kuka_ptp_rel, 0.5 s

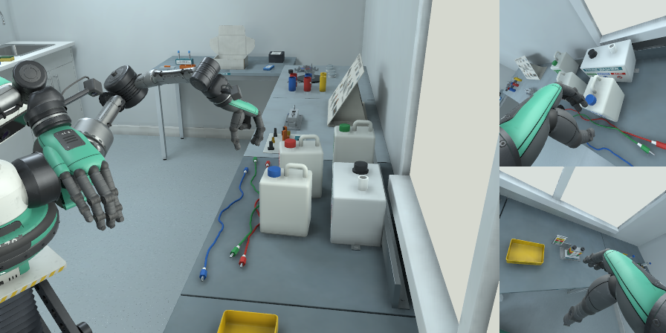R joints 134 16 -77 94 -91 102 -103, 428 48 1226, 0 0 -100, 100 0 0, 96, tips 15 -12 123, 21 106 124, 4 106 125, -13 107 122, -28 104 102. L joints 54 126 -27 113 86 -93 75, 319 565 1149, -1 0 -100, -25 -97 0, 41, tips 15 -19 124, 24 -75 125, 6 -74 125, -10 -40 66, -21 -39 60. Torso joints 219. Base. Camera 1068 -303 1600, -59 69 -41, 77 64 -2

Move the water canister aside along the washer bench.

R: PTP_REL {A1 -0.08, A2 0.03, A3 -0.05, A4 0.10, A5 -0.03, A6 -0.06, A7 0.06}
L: PTP_REL {A1 -22.83, A2 -7.77, A3 10.57, A4 -19.02, A5 -6.80, A6 -3.37, A7 12.15}
L: GRIP(40.9)
